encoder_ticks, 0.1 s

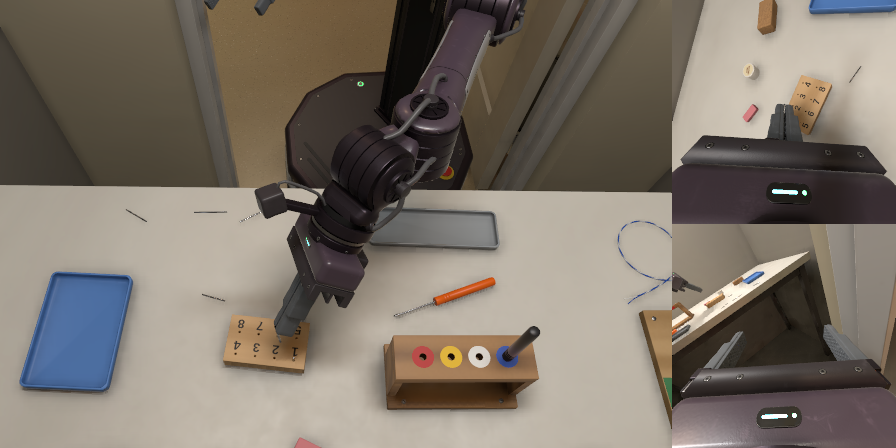R joints -21 42 -57 104 39 13 -138, 338 -85 9, 87 45 -20, 37 -86 -34, 110. L joints 14 12 30 85 -25 -59 -32, 607 485 92, 64 18 -74, -31 -83 -47, 1. Torso joints 772. Camera 714 679 721, -32 -37 -87, -81 59 5
1804,2530,1397,3232,2486,2196,474,110,2202,2180,2386,3017,1759,1378,1680,1,772

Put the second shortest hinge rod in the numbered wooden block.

1804,2530,1397,3232,2486,2196,474,110,2239,2140,2378,3002,1917,1346,1797,0,772
